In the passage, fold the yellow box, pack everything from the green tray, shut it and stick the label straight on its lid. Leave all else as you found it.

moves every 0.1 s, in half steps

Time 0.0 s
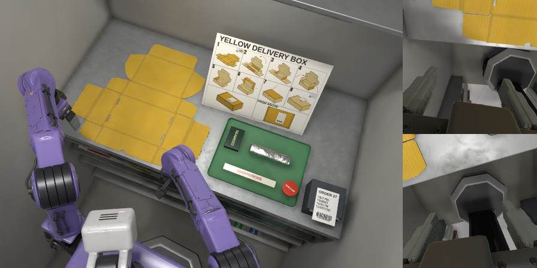C565 R493769328500600500590500456094e525682257 L395750376500600500590500456094e428680300

hold
R500496500 L500496500
R500490500e500490500 L500490500e500490500
R500476500e500476500 L500476500e500476500
R500464500e500462500 L500464500e500462500
R500450500e500452500 L500450500e500452500
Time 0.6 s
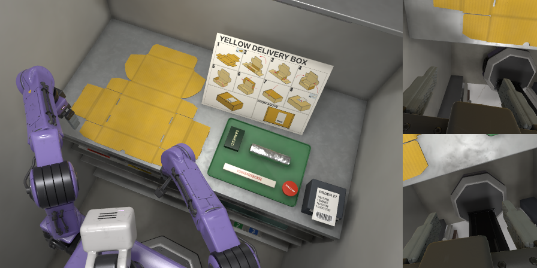C565 R493766328500600500590500456094e525679257 L395747376500600500590500456094e428677300

R499438498e501446497 L502438499e499446498
R500432500e500442496 L502432499e498444496
R500436500e501442497 L500434500e499442498
R500440500e500442500 L500440500e500442500
R500442500e500442500 L500442500e500442500
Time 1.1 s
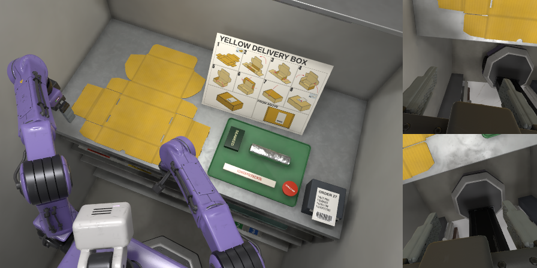C565 R493754328500600500590500456094e525668257 L395735376500600500590500456094e427666300

R500442500e500442500 L500442500e500442500
R500440500e500442500 L500442500e500442500
R500442500e500442500 L500442500e500442500
R500442500e500442500 L500442500e500442500
R500442500e500442500 L500442500e500442500
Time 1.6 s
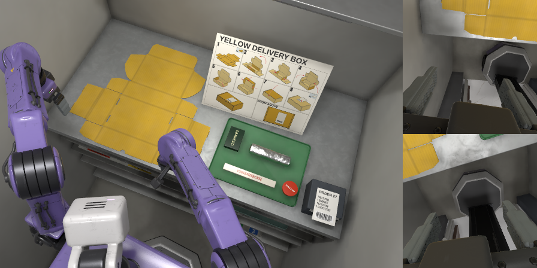C565 R493742328500600500590500456094e525656257 L395723376500600500590500456094e427655300

R502442499e500442500 L500442500e500442500
R502442499e500442500 L500442500e500442500
R502444499e500442500 L500444500e500442500
R500444500e500442500 L500442500e500442500
R500444500e500442500 L500444500e500442500
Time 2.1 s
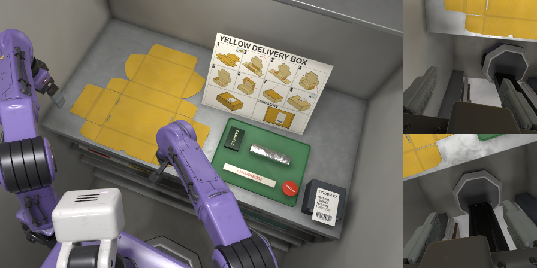C565 R493731328500600500590500456094e525645256 L395712376500600500590500456094e427643300

R500442500e500442500 L500442500e500442500
R500442500e500442500 L500444500e500442500
R500446500e500442500 L501446497e502442499
R500452500e500444504 L501452497e503444501
R499464498e500452504 L500462500e503452503
